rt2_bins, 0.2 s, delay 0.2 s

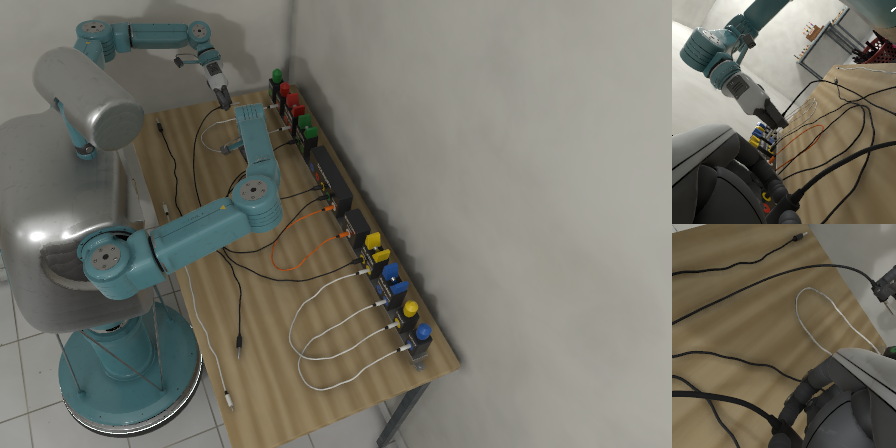R 480 74 154, 18 -37 -91, 0 93 -38, 2, tips 17 34 106, 19 57 107, 6 45 63. L 480 333 155, 17 -37 -91, 0 93 -37, 3, tips 18 -33 107, 18 -57 108, 7 -45 63. Base. Camera 141 -884 1295, 33 50 -80, 90 -41 11

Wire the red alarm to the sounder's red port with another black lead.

0 128 128 128 128 128 128 255 128 128 128 128 128 128 128 128 128 128 128 128 128 128 128 255 128 128 128 128 128 128 128 128 128 158 128 128
